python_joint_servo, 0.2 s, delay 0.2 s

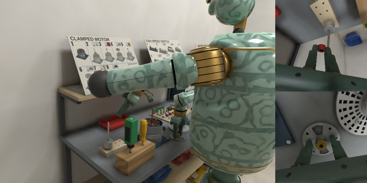R joints 49 38 -87 113 78 -98 -72, 317 -139 17, -1 0 -100, -1 -100 0, 42. L joints 77 36 -90 119 100 -138 -2, 441 196 197, 37 38 -85, -71 70 1, 18. Torso joints 393. Base. Camera -194 779 548, 65 -71 -27, -73 -68 5
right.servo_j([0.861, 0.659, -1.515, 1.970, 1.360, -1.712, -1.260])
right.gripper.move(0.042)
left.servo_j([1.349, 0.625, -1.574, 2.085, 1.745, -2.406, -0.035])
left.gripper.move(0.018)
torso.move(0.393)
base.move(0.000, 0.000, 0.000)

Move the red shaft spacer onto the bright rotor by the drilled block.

right.servo_j([0.861, 0.659, -1.515, 1.970, 1.360, -1.713, -1.259])
left.servo_j([1.365, 0.680, -1.597, 2.016, 1.781, -2.392, 0.063])
left.gripper.move(0.000)
